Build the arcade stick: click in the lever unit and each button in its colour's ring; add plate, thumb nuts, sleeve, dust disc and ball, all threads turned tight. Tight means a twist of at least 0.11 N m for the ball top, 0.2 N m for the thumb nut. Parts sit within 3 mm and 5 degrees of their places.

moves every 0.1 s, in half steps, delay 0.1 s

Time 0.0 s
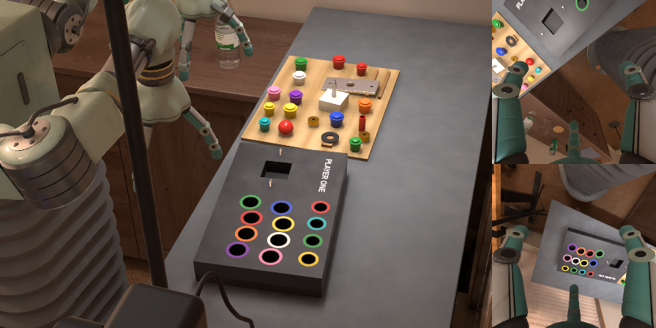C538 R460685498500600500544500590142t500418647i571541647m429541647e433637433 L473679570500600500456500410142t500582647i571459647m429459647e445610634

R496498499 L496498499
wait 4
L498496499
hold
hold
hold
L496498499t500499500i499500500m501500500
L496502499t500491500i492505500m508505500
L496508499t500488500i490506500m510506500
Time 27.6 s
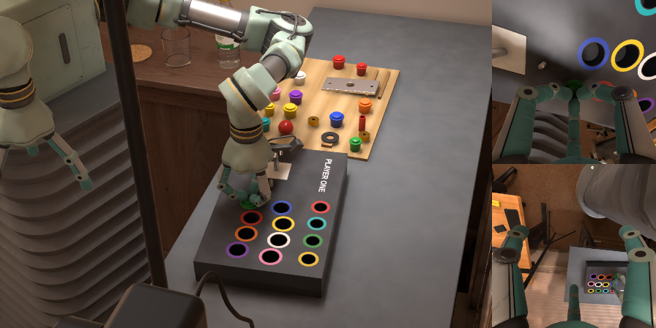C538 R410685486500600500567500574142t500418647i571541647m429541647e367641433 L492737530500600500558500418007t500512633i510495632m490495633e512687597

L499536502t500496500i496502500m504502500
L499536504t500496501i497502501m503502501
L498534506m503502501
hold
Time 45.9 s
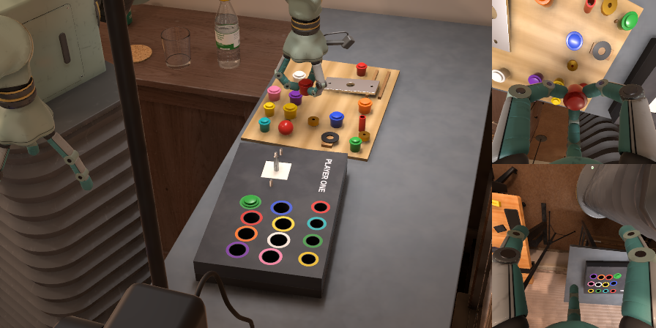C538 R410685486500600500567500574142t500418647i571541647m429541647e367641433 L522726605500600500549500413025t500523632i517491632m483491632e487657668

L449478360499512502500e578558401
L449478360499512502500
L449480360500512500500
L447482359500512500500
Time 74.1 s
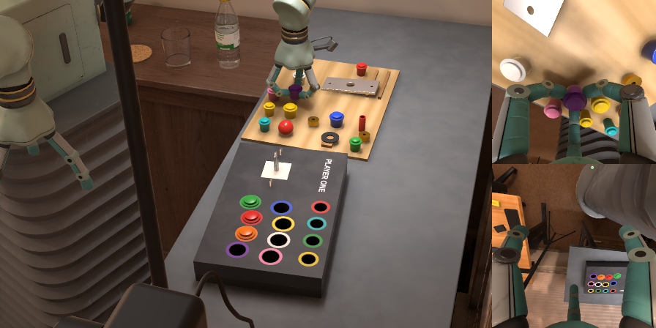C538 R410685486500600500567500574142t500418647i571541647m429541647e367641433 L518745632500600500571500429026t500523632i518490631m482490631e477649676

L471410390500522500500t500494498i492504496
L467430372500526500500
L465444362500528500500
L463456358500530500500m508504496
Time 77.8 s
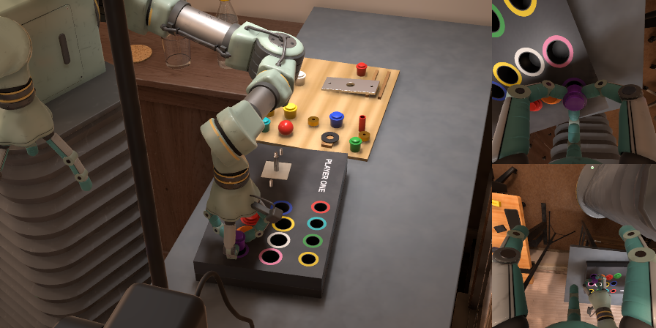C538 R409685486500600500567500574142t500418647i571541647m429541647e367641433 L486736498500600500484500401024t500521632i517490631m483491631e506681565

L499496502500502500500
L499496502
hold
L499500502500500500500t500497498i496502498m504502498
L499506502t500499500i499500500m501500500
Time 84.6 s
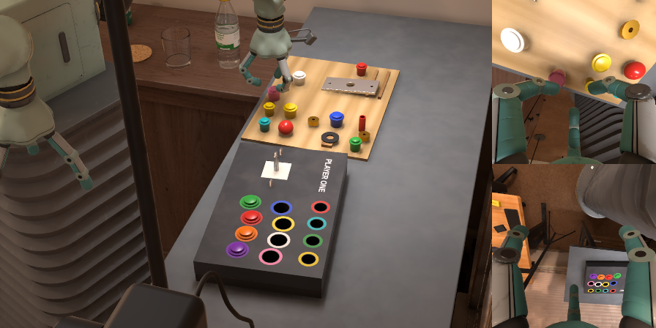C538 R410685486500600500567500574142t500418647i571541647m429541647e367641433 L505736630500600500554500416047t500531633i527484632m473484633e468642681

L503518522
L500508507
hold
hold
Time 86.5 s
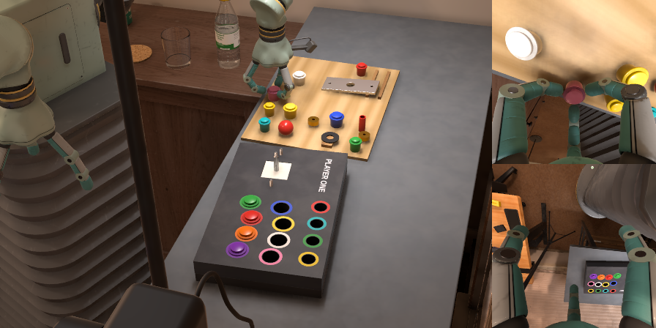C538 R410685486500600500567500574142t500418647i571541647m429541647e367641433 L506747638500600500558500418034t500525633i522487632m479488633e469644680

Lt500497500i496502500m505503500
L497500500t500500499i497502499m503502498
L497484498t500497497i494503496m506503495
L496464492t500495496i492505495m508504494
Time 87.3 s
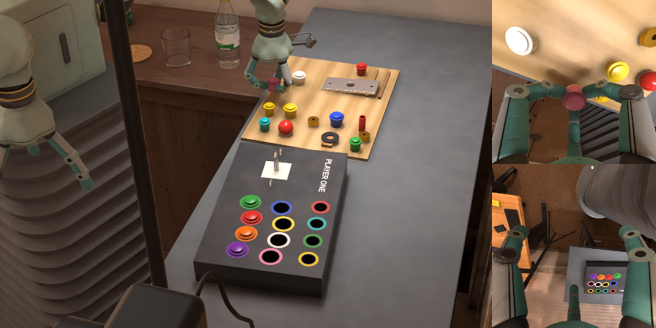C538 R410685486500600500567500574142t500418647i571541647m429541647e367641433 L506740633500600500558500419024t500521631i518490631m484491631e469643680

L493434368500498500500
L492446360i493505496
L494456357
L492462356500498500500
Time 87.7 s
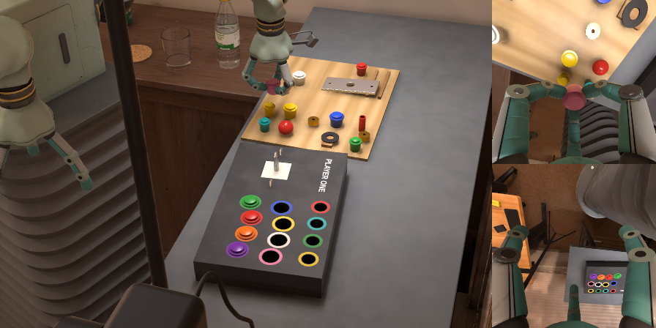C538 R410685486500600500567500574142t500418647i571541647m429541647e367641433 L505729612500600500559500419024t500521632i518490631m484491632e477648676

L491468354500496500500
L491470354e607598380
L490474351e602586364
L493474351500498500500
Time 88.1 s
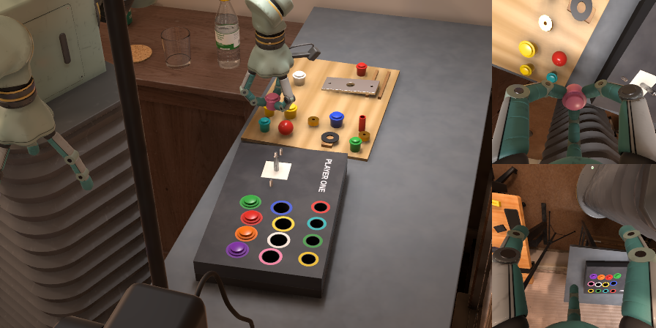C538 R410685486500600500567500574142t500418647i571541647m429541647e367641433 L504725589500600500560500420024t500521632i518490631m484491632e494664662

L492478350500498500500
L490480351
L490482351498498499500
L490482351498496499500
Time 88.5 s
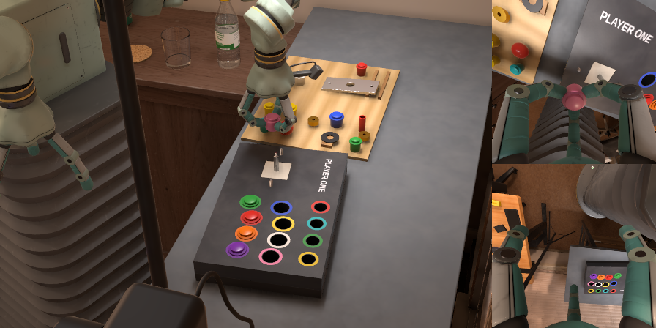C538 R410685486500600500567500574142t500418647i571541647m429541647e367641433 L503721566500600500561500421024t500521632i518490631m484491632e508673638

L492484353
L492486353
L492490353500498500500
L492494350e504490347
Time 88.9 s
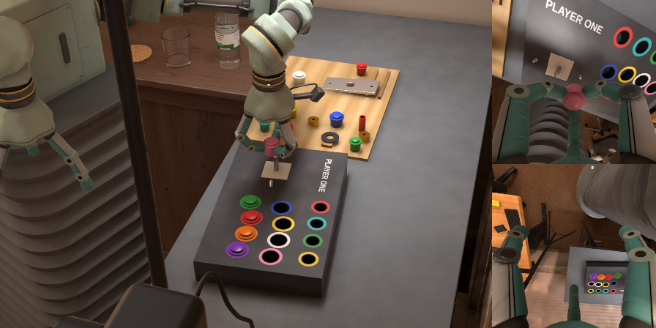C538 R410685486500600500567500574142t500418647i571541647m429541647e367641433 L503719542500600500562500422024t500521632i518490631m484491632e514676613

L492500350498498499500e495488352
L492504353498498499500
L494512354498496499500
L494522357
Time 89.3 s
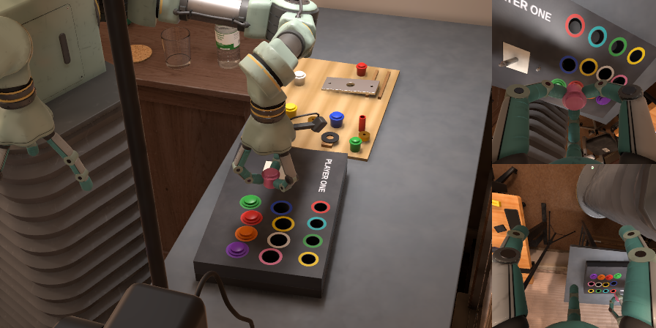C538 R410685486500600500567500574142t500418647i571541647m429541647e367641433 L502720518500600500563500422024t500521632i518490631m484491632e514674589

L494542367t500495497i494506496m506505496
L493560384498498499500e457518389
L495568418
L497564452
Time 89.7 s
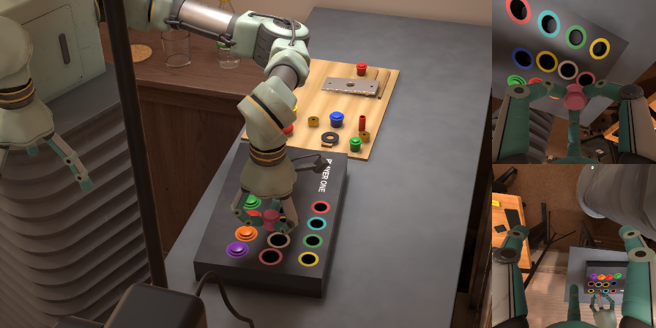C538 R409685486500600500567500574142t500418647i571541647m429541647e367641433 L501726497500600501564501423024t500522632i518491631m484491631e508675568

L497548480
L498534496
L499518502
hold
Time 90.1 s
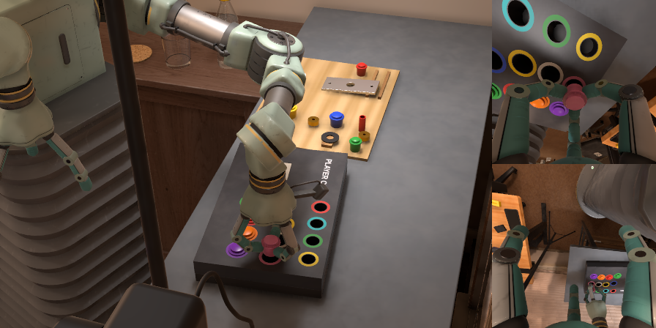C538 R409685486500600500567500574142t500418647i571541647m429541647e367641433 L501734492500600500565500424024t500522632i518491631m484492631e505679563

hold
Lt500494497m505505497
hold
hold
hold
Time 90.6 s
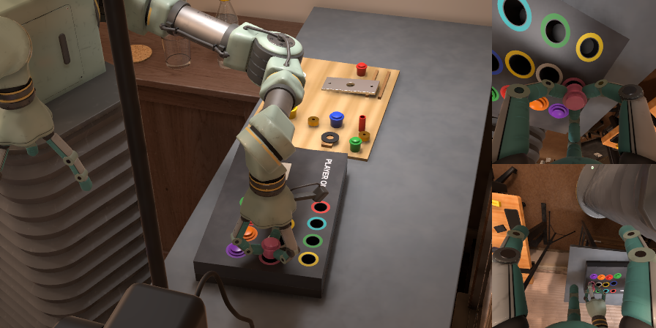C538 R409685486500600500567500574142t500418647i571541647m429541647e367641433 L501735492500600500565500424024t500522632i518491631m484492632e505680563

hold
L501496506
hold
hold
L499498504
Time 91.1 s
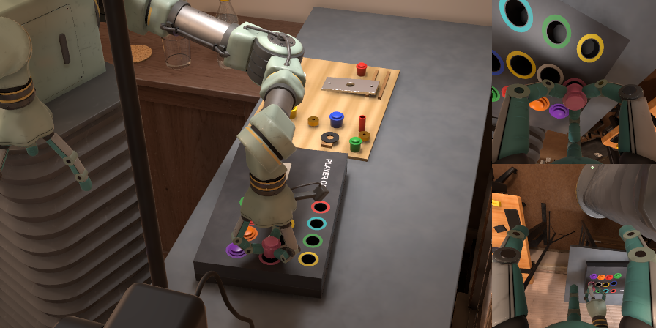C538 R409685486500600500567500574142t500418647i571541647m429541647e367641433 L501735493500600500565500424024t500522632i518491631m484492632e505680563

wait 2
L499502502t500497499i497503498m503502499
L497508500t500501500i499500500m501500500
L496516502t500502500i501499500m499499500
L496520502t500502500i502499500m497499500
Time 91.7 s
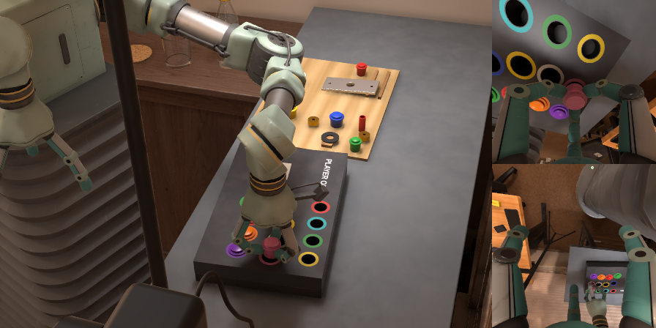C538 R409685486500600500567500574142t500418647i571541647m429541647e367641433 L501736493500600500565500424025t500523632i518491632m484491632e505680563

L498516503t500503499i503498499m496498499
Lt500503500i503498500
Lt500502500i502499500
Lm497498500
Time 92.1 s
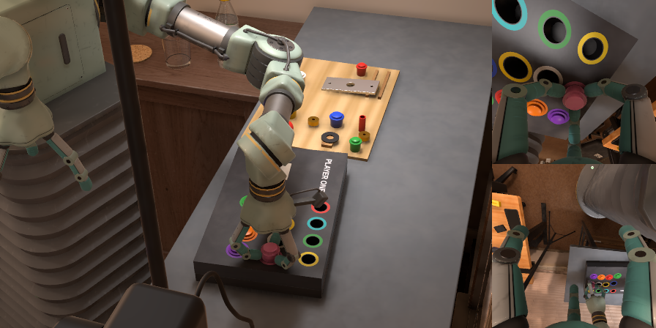C538 R409685486500600500567500574142t500418647i571541647m429541647e367641433 L500739493500600500565500424032t500526632i521489631m480490632e505682563

Li501499501m498498501
Lm498498501
hold
Li501499500
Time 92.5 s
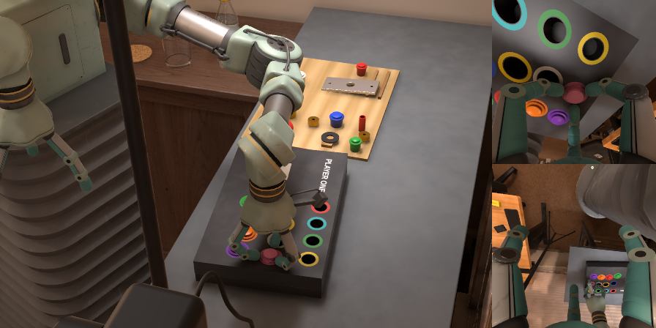C538 R409685486500600500567500574142t500418647i571541647m429541647e367641433 L500739493500600500565500424036t500527632i522488632m478487632e505682564

L500492503t500494500i496502500m504502500
L502480501
L502474501m504502500
Lt500502500i496502500m504502500
Lt500503500i496502500m504502500
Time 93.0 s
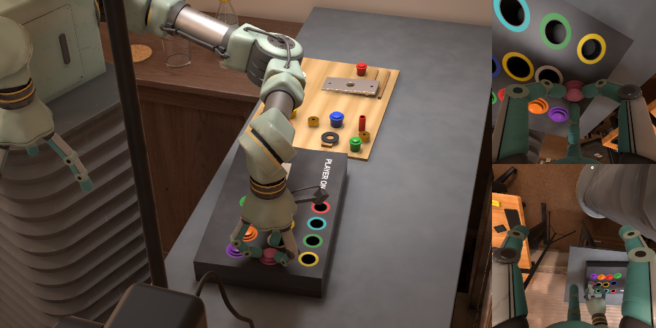C538 R409685486500600500567500574142t500418647i571541647m429541647e367641433 L501737493500600500565500424028t500522632i519489632m481489632e505681563

Li496502500m504502500
Li496502500m504502500
Li496502500m504502500
Li496502500m504502500
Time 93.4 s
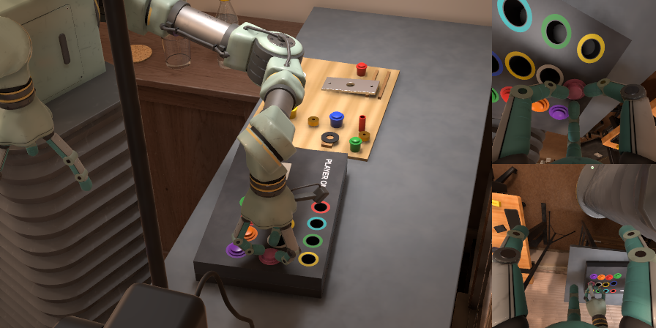C538 R409685486500600500567500574142t500418647i571541647m429541647e367641433 L501736493500600500565500424023t500525632i515492632m485491632e505680563

Li496502500m504502500
Li496502500m504503500
L499500502i496502500m504503500
L499506502i496502500m504503500
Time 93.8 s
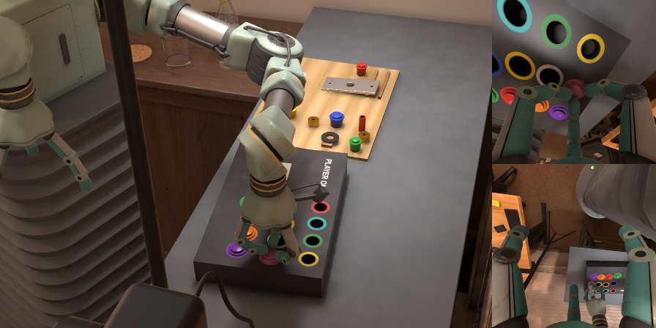C538 R409685486500600500567500574142t500418647i571541647m429541647e367641433 L501736493500600500565500424016t500525632i510494633m490494633e505680563

L498514503i496503500m504502500
L499524504i496503500m504502500
L499532504t500495499i497501498m503501498
L500538503t500487495i488506491m512506491
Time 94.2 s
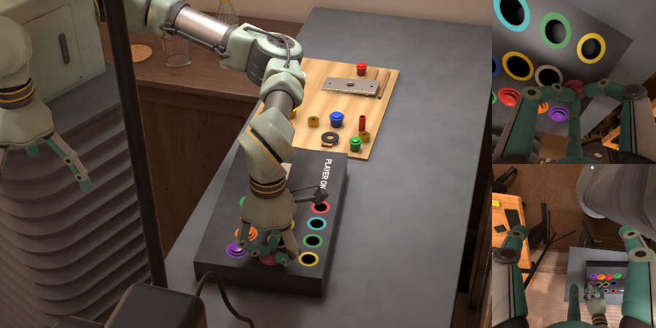C538 R409685486500600500567500574142t500418647i571541647m429541647e367641433 L501737493500600499565499424010t500525632i507497632m493498632e505681563

Lt500480488i479510480m521510480
Lt500479485i474513473m526512473
Lt500483489i477510480m522509480
Lt500487493i476509481m523508481
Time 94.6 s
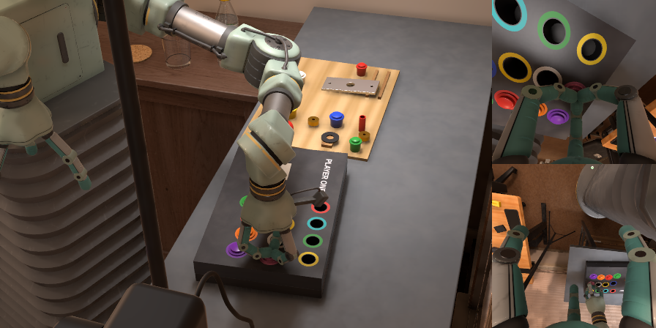C538 R409685486500600500567500574142t500418647i571541647m429541647e367641433 L501739492501600499565499424001t500513627i506501627m495502627e505682563

Lt500487492i476510480m524509480
L499528504t500498505i498497505m502496505
Lt500502505i502495505m497495505
L499520504t500510504i514489504m485489504
L498510506t500515504i518487503m482487503
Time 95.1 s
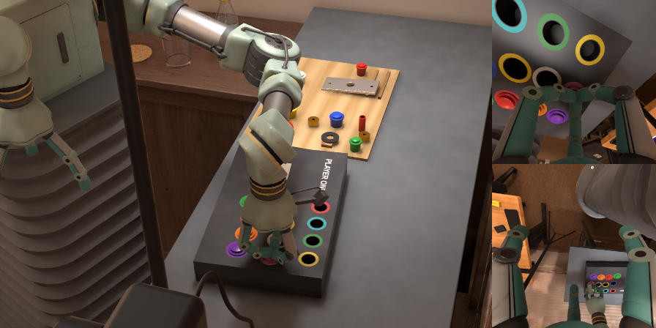C538 R409685486500600500567500574142t500418647i571541647m429541647e367641433 L501738492501600499565499424000t500512630i506499629m494500629e505682563

L497502508t500517505i521485504
L497498508t500512503i520486505m486490505
Lt500503499i515490504m489492505
Lt500499499i502499501m496496502
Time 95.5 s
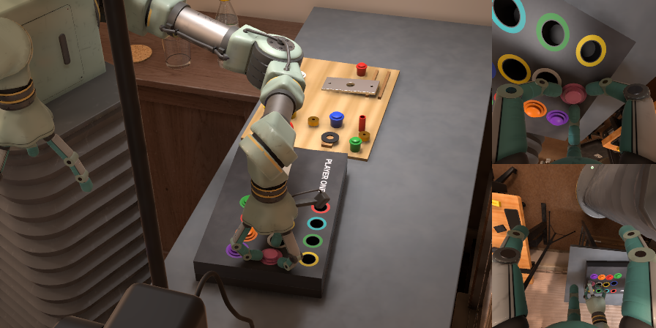C538 R410685485500600500567500574142t500418647i571541647m429541647e367641433 L501739492500600500565500424040t500528633i526484632m478488632e505682563

Li496503500m500500501
Li494504500m502502500
Li496503500
hold
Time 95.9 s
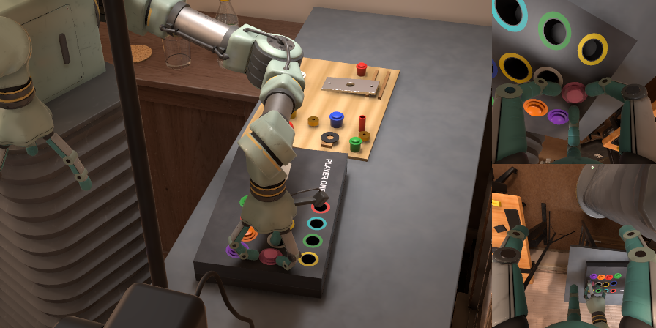C538 R409685486500600500567500574142t500418647i571541647m429541647e367641433 L501739493500600500565500424039t500527633i524485632m476486633e505682563

L499494502t500496500i496503500m505503500
L499484502
L498478503t500496500i496502500m505503500
L498480503t500497500i496502500m505503500
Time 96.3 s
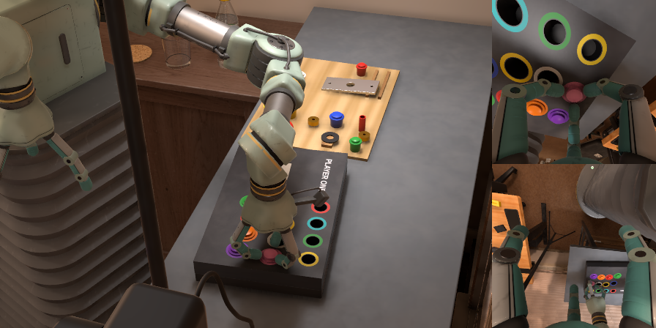C538 R409685486500600500567500574142t500418647i571541647m429541647e367641433 L501738493500600500565500424031t500524633i521488632m480489633e505681563

Lt500497500i496502500m505503500
Lt500497500i496502500m505503500
L500496503t500496500i496503500m505503500
Lt500496500i496503500m505503500
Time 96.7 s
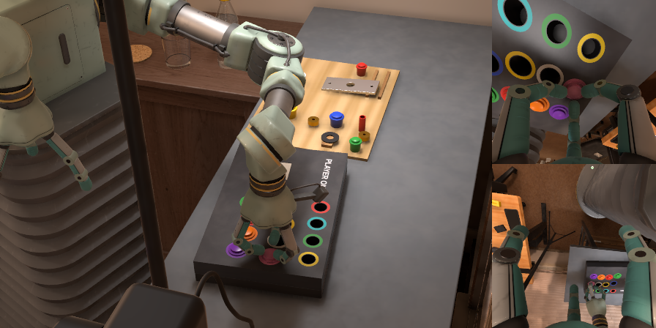C538 R409685486500600500567500574142t500418647i571541647m429541647e367641433 L501736493500600500565500424021t500520633i516490633m486492633e505680563

Lt500496500i496503500m505503500
Lt500496500i496502500m505503500
Lt500495500i495502500m505503499
Lt500495500i495502500m505503499
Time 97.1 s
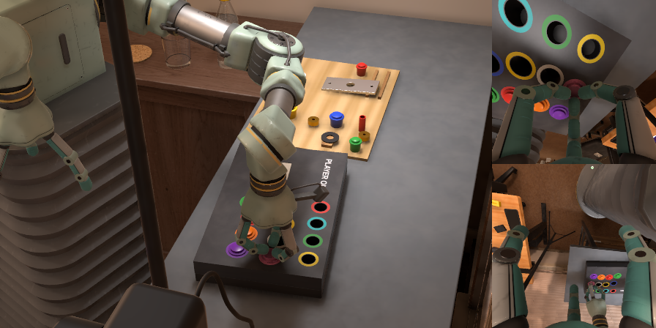C538 R409685486500600500567500574142t500418647i571541647m429541647e367641433 L501736493500600500565500424010t500515633i512493633m491495633e505680563

L499498502t500495500i496502500m504502500
L499500502t500495500i496503500m503501500
L499504502t500495500i495503500
L499512502t500494499
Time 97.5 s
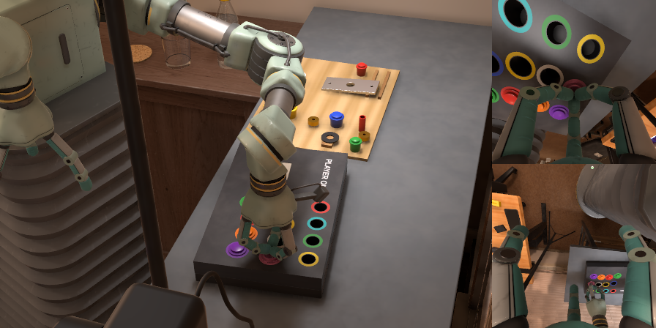C538 R409685486500600500567500574142t500418647i571541647m429541647e367641433 L501736493500600500565500424001t500509633i508496634m495497634e505680563

L499520502t500497498i496502497m504502497
L498530503t500496496i494503495m506504495
L498538503t500487490i483510484m518511484
L498538503t500480483i474515473m526515472
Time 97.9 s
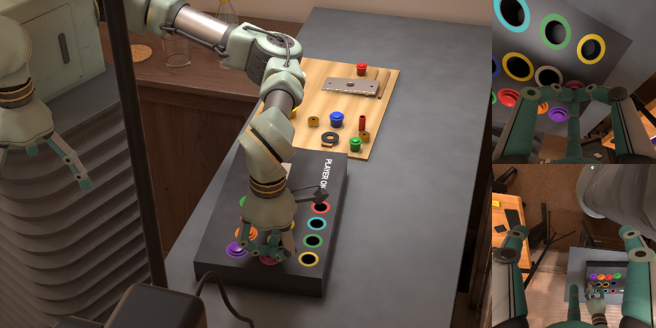C538 R409685486500600500567500574142t500418647i571541647m429541647e367641433 L501737493500600499565499424000t500508632i507496632m494496632e505681563

Lt500477481i472516468m527516468
Lt500479482i472515470
hold
L499534504
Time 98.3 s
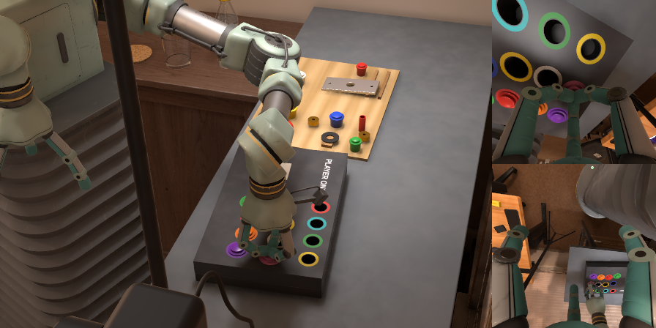C538 R409685486500600500567500574142t500418647i571541647m429541647e367641433 L501738492501600499565499424000t500506631i507497631m496497631e505681563

L499532504m527517469
L499518504t500485487i478512477m522513477
L499496504t500502497i496502493m503503493
L500476507t500520502i516490501m482491501
L500460510t500525504i521487503m477487503
L502438534i519488504m479488504e518474526
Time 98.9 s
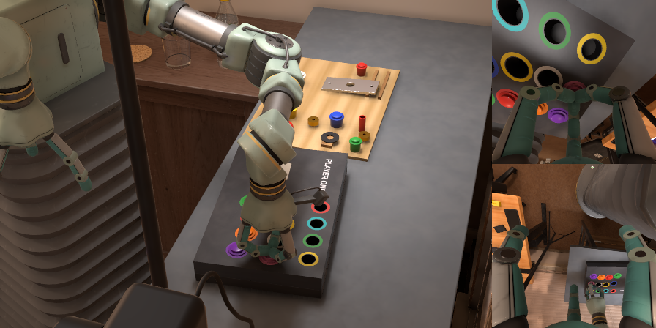C538 R410685485500600500567500574142t500418647i571541647m429541647e367641433 L501738493500600500565500424002t500511630i508496629m494496628e505681563

L504432571
L510436606
L516450631
L517468642t500500499
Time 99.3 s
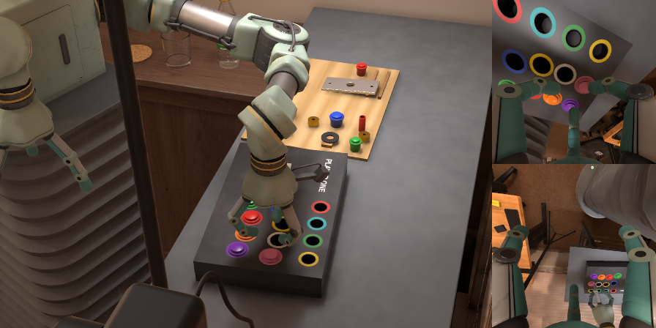C538 R409685485500600500567500574142t500418647i571541647m429541647e367641433 L502728500500600500565499424046t500532634i527485633m473485632e509676571

L518480647
L518488647t500500499
L517492649
L515496648
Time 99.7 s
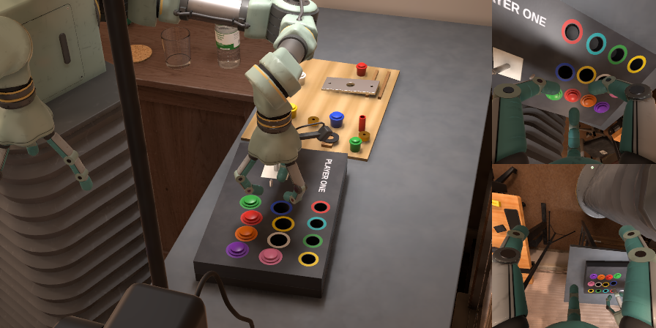C538 R410685486500600500567500574142t500418647i571541647m429541647e367641433 L505724523501600499565499424047t500532633i527485633m473484632e515674593

L515500648
L516502646
L518504647
L518506647
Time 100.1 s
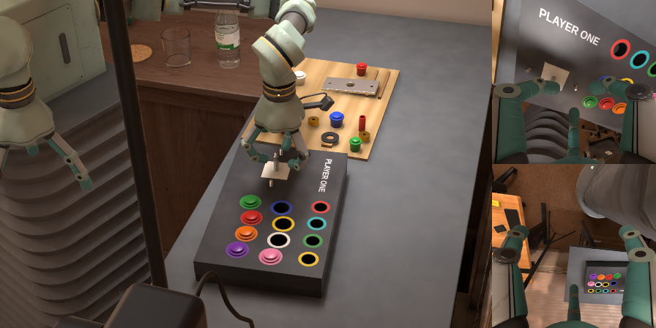C538 R410685486500600500567500574142t500418647i571541647m429541647e367641433 L508724546500600499565499424047t500532633i527485633m473484632e514673616

L515508648
L515508648
L515508648
L516508646
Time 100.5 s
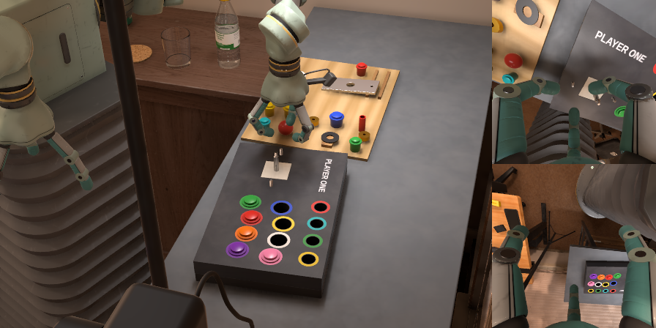C538 R410685486500600500567500574142t500418647i571541647m429541647e367641433 L511726570500600500565500424047t500532633i527485633m473484632e507670640

L518510645
L515510645
L516512646
L516512646
